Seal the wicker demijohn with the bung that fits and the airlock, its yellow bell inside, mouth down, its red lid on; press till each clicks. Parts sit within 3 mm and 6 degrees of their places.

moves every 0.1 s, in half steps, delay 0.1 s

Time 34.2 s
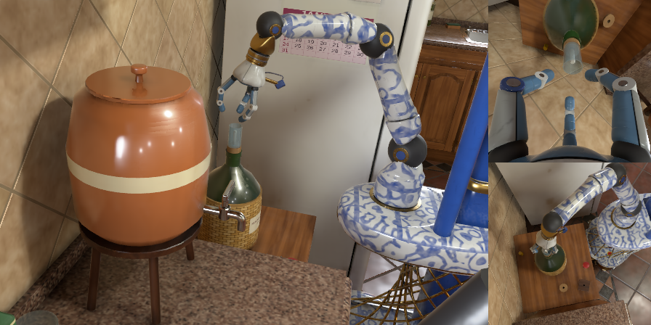C528 R503631577470596497462486409055t500464646i531518646m469518646e599582602

R416508567513482509500
R417530564513480509500
R422550560513478509500
R430570554515478509500
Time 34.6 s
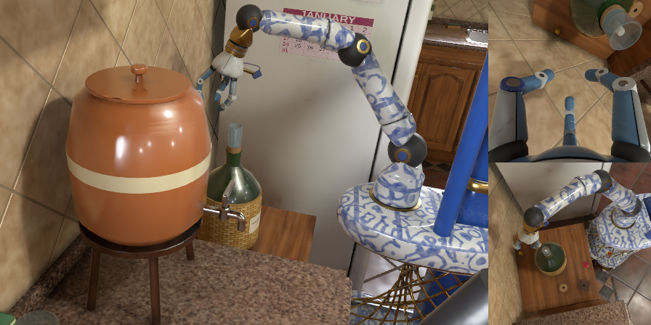C528 R486632591466594501475492403055t500464646i531518646m469518646e586591605

R442586546515478509500e468540530
R457596535513480505500
R467604528511480504500
R475608518511482504500
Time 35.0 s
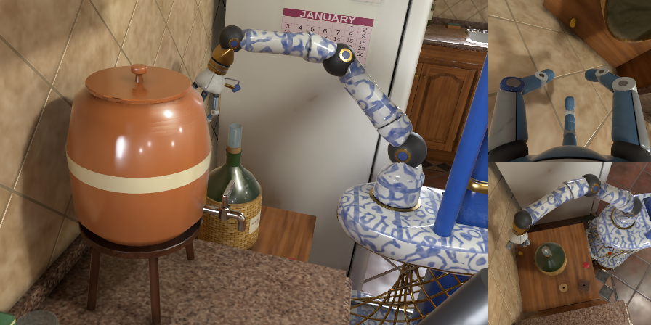C528 R474649601462593504492501400055t500464646i531518646m469518646e578600610

R481610515510482502500
R484612514509482500500
R484612514508484498500
R485612511506486495500
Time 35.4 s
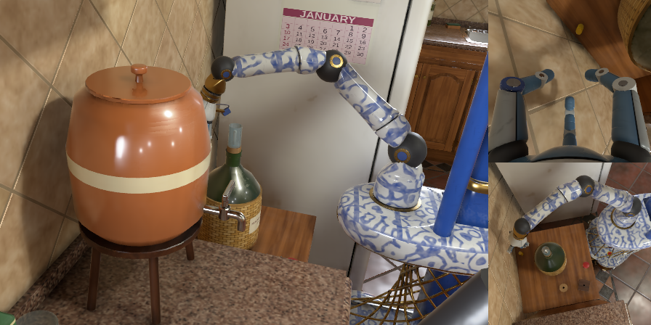C528 R469672604461592505506507400055t500464646i531518646m469518646e574607615

R484612509505486491500e466562511
R487612510506486489500e459572508
R489610509507488486500
R490604507506490484500
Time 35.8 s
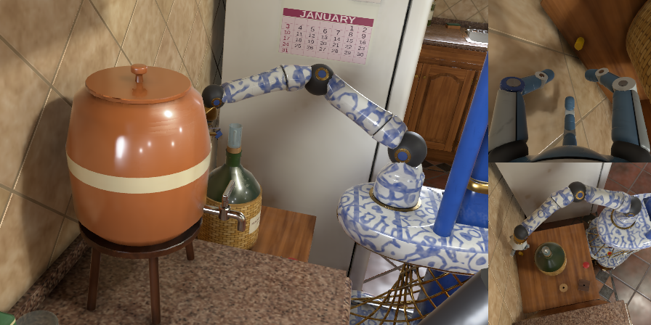C528 R467696607467594504517511402055t500464646i531518646m469518646e566620617

R490596507503490483500
R494574505502492486500
R496548502501496493500
R498524501501498497500
